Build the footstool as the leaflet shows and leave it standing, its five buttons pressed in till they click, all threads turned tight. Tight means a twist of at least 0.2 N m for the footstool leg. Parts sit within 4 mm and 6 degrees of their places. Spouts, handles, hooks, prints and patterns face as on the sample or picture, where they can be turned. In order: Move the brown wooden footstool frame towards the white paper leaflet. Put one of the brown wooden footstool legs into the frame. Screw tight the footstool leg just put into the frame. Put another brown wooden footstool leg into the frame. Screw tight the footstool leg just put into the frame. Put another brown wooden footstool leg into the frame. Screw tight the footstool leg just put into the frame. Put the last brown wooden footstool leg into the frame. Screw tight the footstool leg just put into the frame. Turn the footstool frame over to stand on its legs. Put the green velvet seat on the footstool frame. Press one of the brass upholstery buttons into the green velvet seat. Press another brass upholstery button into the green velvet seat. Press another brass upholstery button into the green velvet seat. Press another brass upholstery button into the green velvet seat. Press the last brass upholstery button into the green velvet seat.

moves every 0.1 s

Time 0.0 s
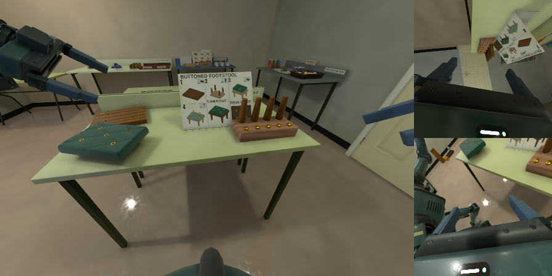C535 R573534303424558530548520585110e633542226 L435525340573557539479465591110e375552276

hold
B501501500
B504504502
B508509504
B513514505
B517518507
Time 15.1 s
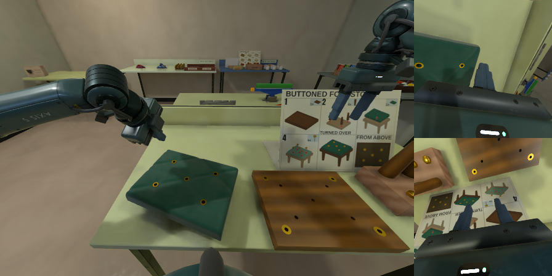C535 R597550343500600500400500502050e617528278 L463568343515584552521446582000e384537287

L440501527500506500500
L440501526501506501500
L440501527501506501500
L440501527501506500500
L440501527500506500500
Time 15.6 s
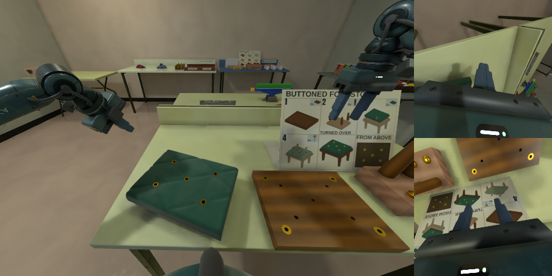C535 R597550343500600500400500502050e617528278 L428568359521584550531446578000e373543273

L442502525500506501500e497500494
L450501522501506501500
L464500516501504501500
L479500509
L492500504500501501500
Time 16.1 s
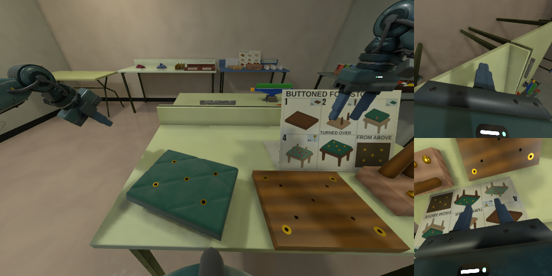C535 R597550343500600500400500502050e617528278 L405569368525584548537446575000e373543272

L498500501
L500500500500500500500
L500500500
B499499500
B498496501
B496491502
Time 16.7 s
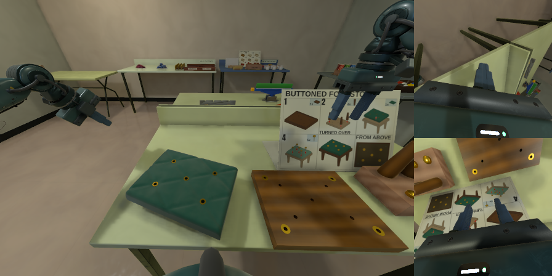C535 R597550343500600500400500502050e616528278 L404569369525584548538446575000e372543272

B494486503
B492481504
B490477506
B487473507
B486470508
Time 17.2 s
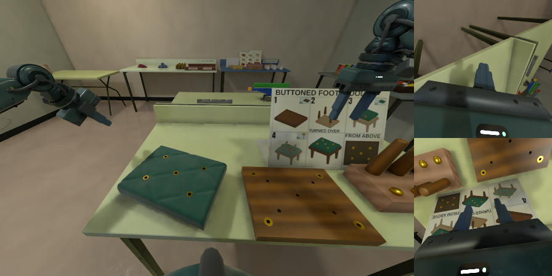C535 R597550343500600500400500502050e615528279 L404569369525584548538446575000e371543273

B485467508
B484464509
B483462509
B483461509
B483462509
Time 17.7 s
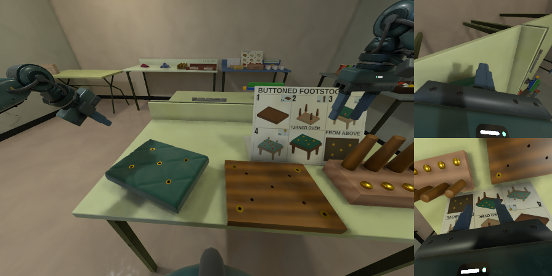C535 R597550343500600500400500502050e615528279 L404569369525584548538446575000e371543273

B483463509
R500500500 B484464509
B485466509
B486468508
B487472507
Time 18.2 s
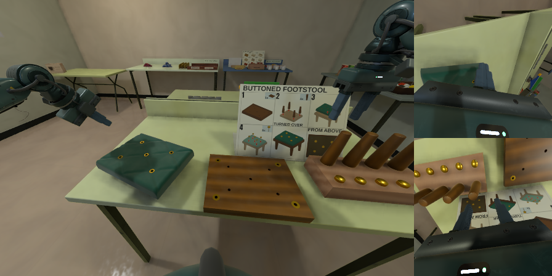C535 R597550343500600500400500502050e615528279 L404569369525584548538446575000e371543273

B489476506
B491480505
B493484504
B495489502
B497495501
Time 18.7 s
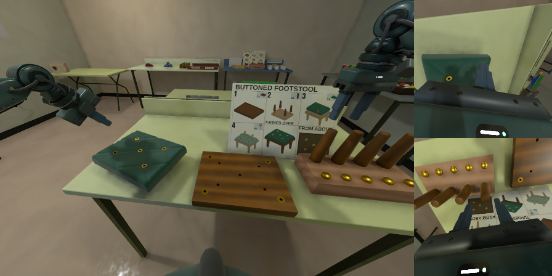C535 R597550343500600500400500502050e616528278 L404569369524584548538446575000e372543272

hold
hold
hold
hold
R499507500
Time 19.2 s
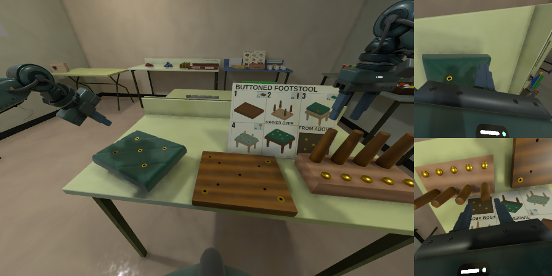C535 R597550343500600500400500502050e617528278 L404569369525584548538446575000e373543272

R497516501500500500494e503500496
R497527501e505504495
R497533501e506510496
R499537501e507514495
R500536500
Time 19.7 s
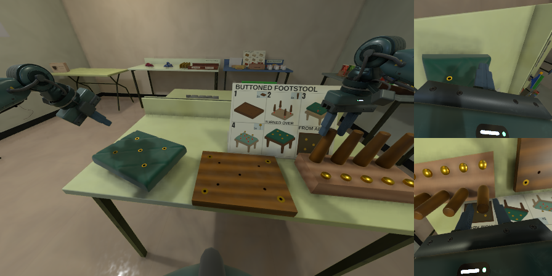C535 R596566343500600500400500502044e619532276 L404569369525584548538446575000e373543272

R500528500
R500521500
R500511500
hold
hold
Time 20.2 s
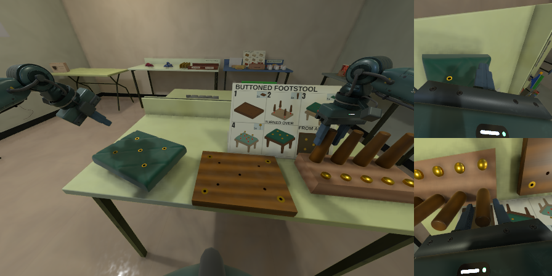C535 R596574343500600500400500502044e621535275 L404569369525584548538446575000e373543272

R500500500500500500460
R500500500500500500460
R500500500500500500461
hold
hold
hold
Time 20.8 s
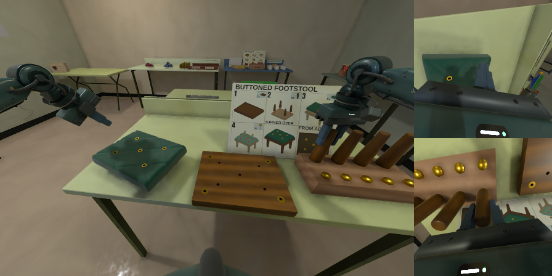C535 R596574343500600500400500503030e621535275 L404569369525584548538446575000e373543272

R500492500500494501500
R499483500500487501500
R495476499500484500500
R488476497500485500500
R473483493500485500500
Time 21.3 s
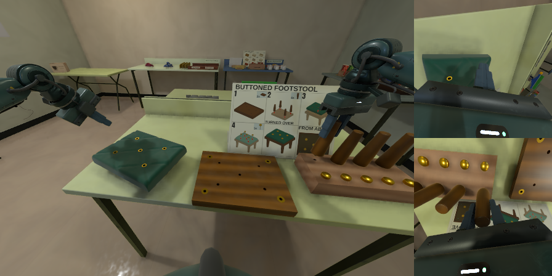C535 R594565343500600500402500483030e620533276 L404569369525584548538446575000e373543272

R456492488500485500500
R445498485500485500500e492494509
R441501483500485500500e489492512
R439501483499485500500
R438501483499485500500
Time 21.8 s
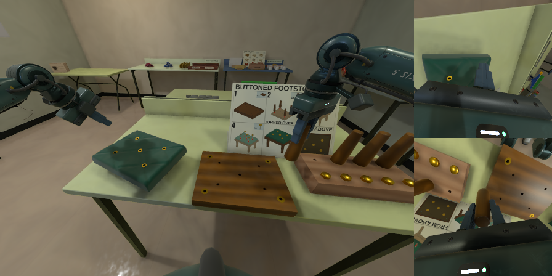C535 R563563334501600500411501454030e614529282 L404569369525584548538446575000e373543272

R438502483500485501500
R438502483500485501500
R439501483500485501500e470491524
R438501483500485500500e466490524
R439501483500485500500e461491524
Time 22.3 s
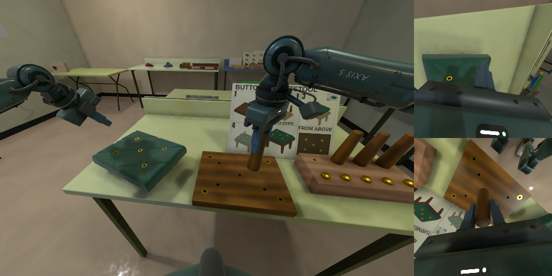C535 R530565325501600500427501431030e599526294 L404569369524584548538446575000e373543272

R440503484500485501500e460494522
R445507486500485501500e460497520
R451511487500485500500e462500517
R457515488500485500500e465503514
R463518489500485501500
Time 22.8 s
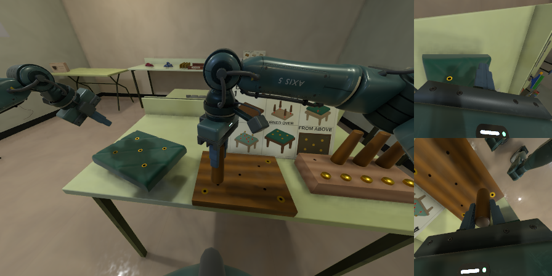C535 R506569318501600500447501415030e579524304 L404569369525584548538446575000e373543272

R471516492499485501500
R480512495500485500500
R490506498500491500500
hold
hold
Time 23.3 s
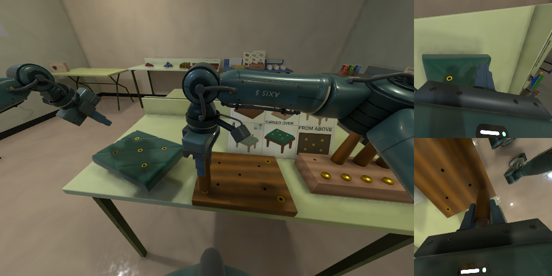C535 R497574316500600500464500407030e571527307 L404569369525584548538446575000e373543272

R501499500500500500500
R501500500
R501502500
R500504499
R500506499
R500506500
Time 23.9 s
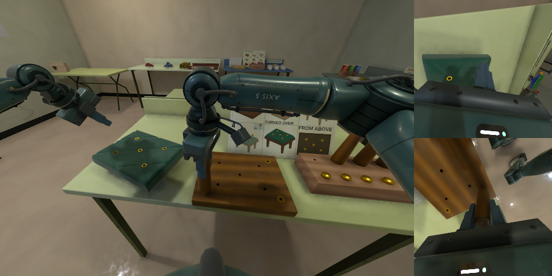C535 R497576315500600500464500407030e571528307 L404569369525584548538446575000e373543272

R500506500
R500505500
R500506500
R500506500
R500504500
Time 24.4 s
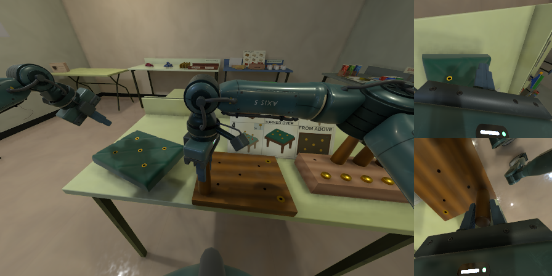C535 R497579316500600500464500407030e571530308 L404569369525584548538446575000e373543272

hold
hold
R501502500500522500500
R501503500500545500500
R501503499500555500500e502490497
R501503499501557500500
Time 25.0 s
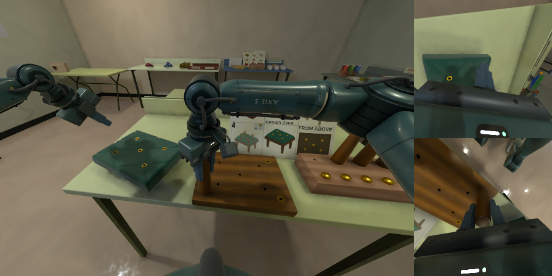C535 R497579316500600500423500436030e571527307 L404569369525584548538446575000e373543272

R501503499501557500500
R502503499500557500500
R502503499500556500500e500488496
R501503499500556500500
R501503499500557500500
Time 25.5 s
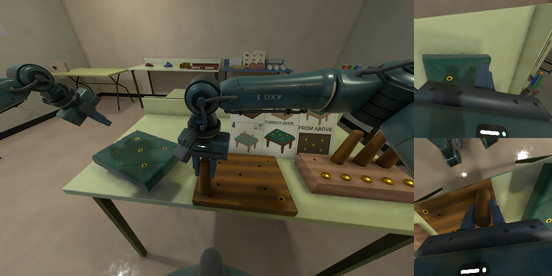C535 R497579315500600500402500521030e571521305 L404569369525584548538446575000e373543272

R500503499500557500500
R500503499500557500500
R500503499500556500500e497486495
R500503498500557500500
R500503498500557499500
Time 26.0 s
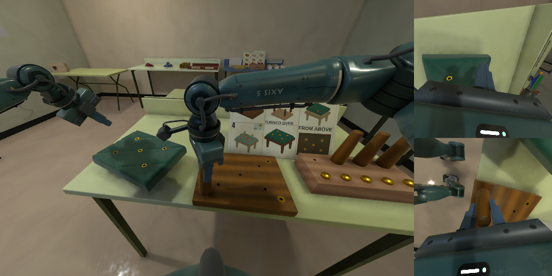C535 R497579315500600500476500597030e570515303 L404569369525584548538446575000e373543272

R499503499500557499500
R499503499501556499500e494485493
R499503499501556499500
R499503500501557499500
R500503500501557499500e492483491
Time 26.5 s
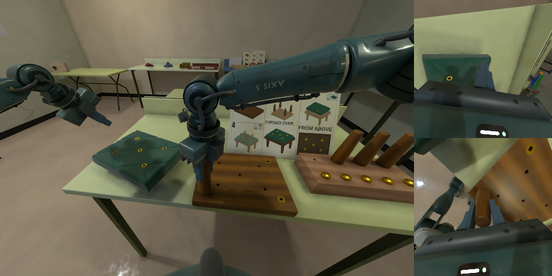C535 R497579315499600499570501572030e568508300 L404569369525584548538446575000e373543272

R500503501501557499500
R500503501501556499500
R500503501501557499500
R500503501501557499500e487481488
R500503502501557499500
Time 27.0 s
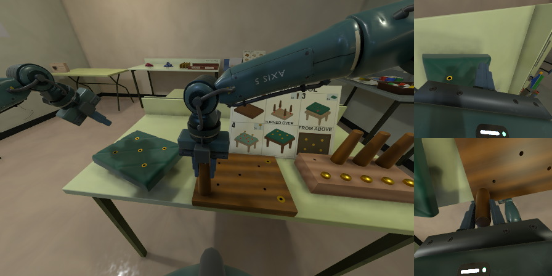C535 R497579315499600500598501478030e565500294 L404569369525584548538446575000e373543272

R500503502500556498500
R501503502500557499500
R501503501500557499500
R502502501500553499500
R502502501500534499500
